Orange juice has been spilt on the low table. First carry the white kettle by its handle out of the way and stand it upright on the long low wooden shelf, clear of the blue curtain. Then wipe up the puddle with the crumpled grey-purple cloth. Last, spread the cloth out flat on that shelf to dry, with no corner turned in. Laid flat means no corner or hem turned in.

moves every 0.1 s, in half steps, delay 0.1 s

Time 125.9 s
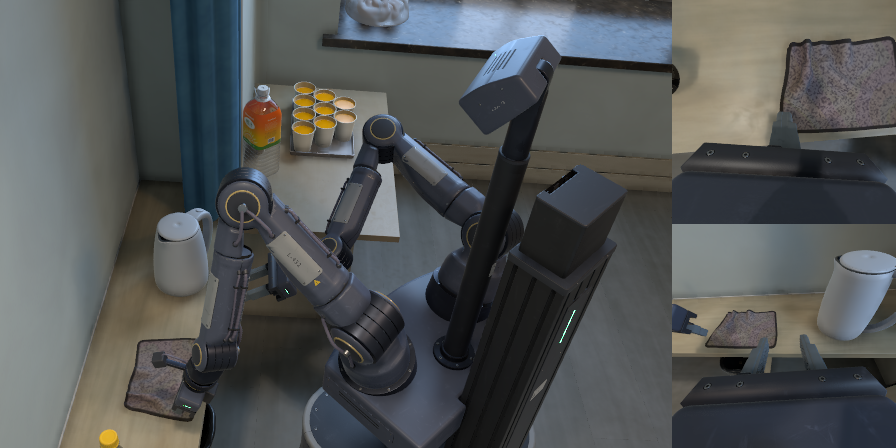C542 R467811532412547492491500600045e545752604 L440837470464593506514499599000e474712496

L416490515498490492500e492508502
L416494515498490492500e484534553
L417496516498490492500e480554581
L423496516498492492500e482558576
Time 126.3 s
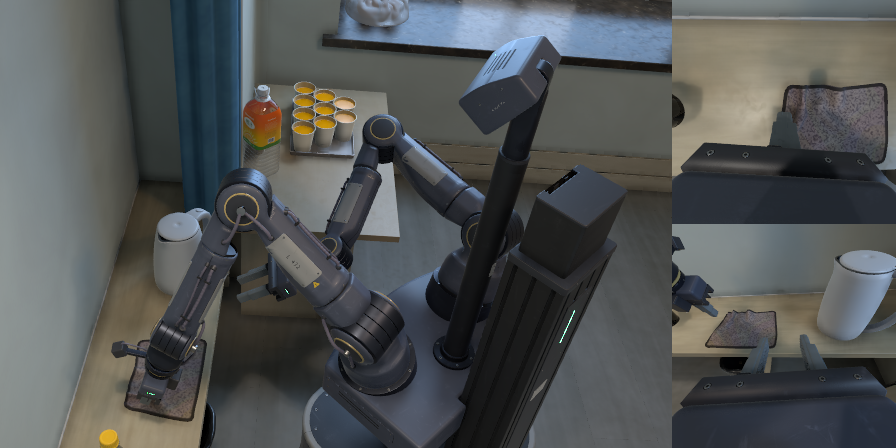C542 R467811533412547492491500600045e545752604 L423835473470595502508500600000e474711495

L453496510e488540544
hold
hold
L502498499
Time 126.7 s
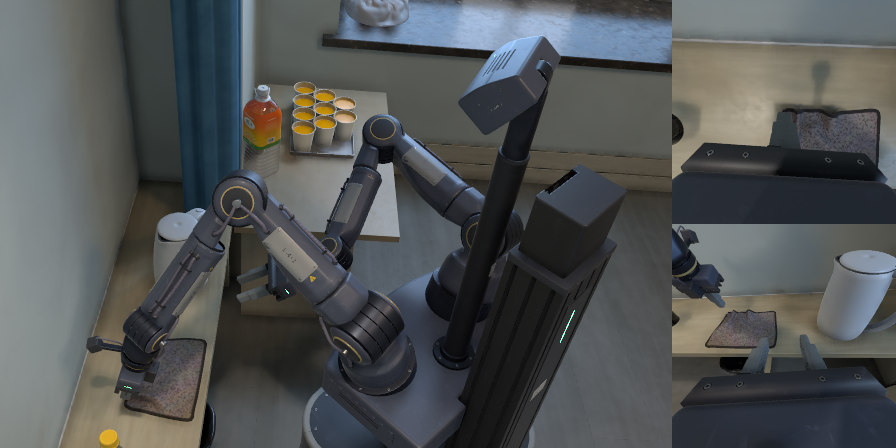C542 R467811532412547492491500600045e545752604 L414835475473596501505500600000e472719505

L500502500
L497512499
L495524498
L495532498
